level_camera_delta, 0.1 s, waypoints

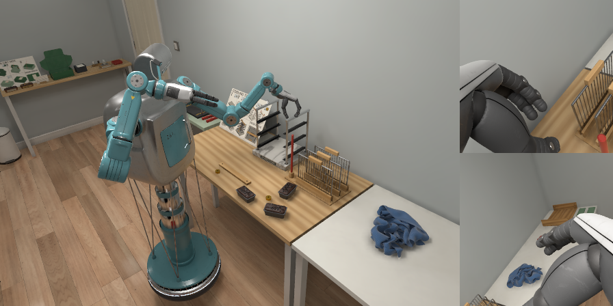R -122 412 1044, 64 49 59, 68 -1 -73, 96, tips 15 -12 123, 21 106 124, 4 106 125. L 265 732 1523, 6 96 -29, -98 0 -21, 33, tips 15 -23 124, 23 -71 125, 6 -71 125. Base. Camera 1871, -4 52 85, 100 8 0

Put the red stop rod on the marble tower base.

R500500500500500500500 L497521459517533498501t500501500i500500500m500501500 B500500500
